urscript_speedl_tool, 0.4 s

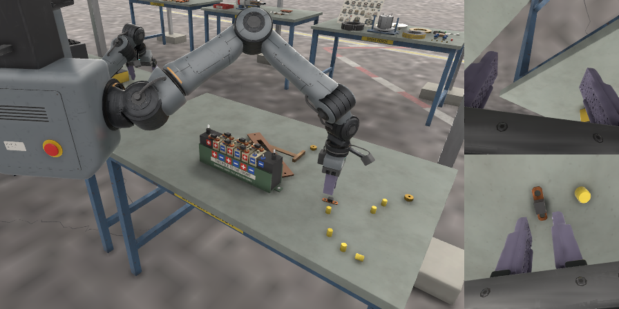R 297 606 810, 0 100 0, -45 0 -89, 26. L -383 477 1447, 2 93 36, -100 0 5, 94. Base. Camera 660, 0 52 85, 100 -1 0

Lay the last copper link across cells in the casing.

speedl(in_tool([0.007, 0.000, 0.012, -0.01, -0.01, 0.00]), a=5) # right
rq_move(185) # right
speedl(in_tool([0.000, 0.000, 0.000, 0.00, 0.00, 0.00]), a=5) # left
rq_move(0) # left
set_base([0.000, 0.000, 0.000])
